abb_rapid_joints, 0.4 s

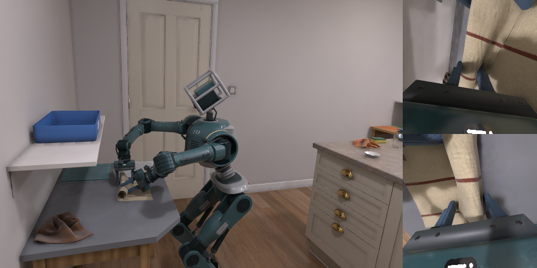R joints 90 28 -99 91 93 -76 -24, 482 -78 782, -1 10 -99, 100 -4 -1, 66. L joints 90 22 -121 120 7 -82 29, 492 39 799, 90 -13 -42, -42 1 -91, 33. Torso joints 265. Base. Camera 565 1397 1426, -32 -92 -24, -95 32 4
T_ROB_R: MoveAbsJ [90.1,27.7,-99.3,91.3,92.9,-75.7,-24.5], vmax, fine, tool0;
T_ROB_R: g_MoveTo 66.2;
T_ROB_L: MoveAbsJ [89.6,22.0,-121.4,120.2,6.6,-82.4,28.7], vmax, fine, tool0;
T_ROB_L: g_MoveTo 33.5;
Set_torso [264.5];
Set_base [0.0,0.0,0.0];

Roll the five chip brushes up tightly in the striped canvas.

T_ROB_R: MoveAbsJ [89.8,27.7,-99.5,90.9,91.8,-74.8,-24.7], vmax, fine, tool0;
T_ROB_R: g_MoveTo 63.2;
T_ROB_L: MoveAbsJ [93.2,23.5,-117.5,117.6,23.4,-73.0,22.0], vmax, fine, tool0;
T_ROB_L: g_MoveTo 29.8;
Set_torso [267.0];
Set_base [-0.1,0.1,0.0];
